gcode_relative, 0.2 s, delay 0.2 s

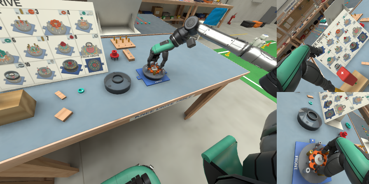R 551 -345 862, -1 0 -100, 50 87 -1, 25, tips 15 19 125, 15 74 126, 6 44 72, -9 40 61, -22 40 57. L 530 256 1113, 17 -6 -98, -92 34 -18, 96, tips 15 12 123, 21 -106 124, 4 -106 125, -13 -107 122, -28 -104 102. Base. Head -26 35. Camera 197 -39 1165, 55 -36 -75, -42 -90 12

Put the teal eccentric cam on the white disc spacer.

T1 G91 G1 X0.3 Y-0.1 Z11.6 A0.0 B0.0 C0.0 S24.8
T1 M100 (little) 0.9 -1.0 0.8
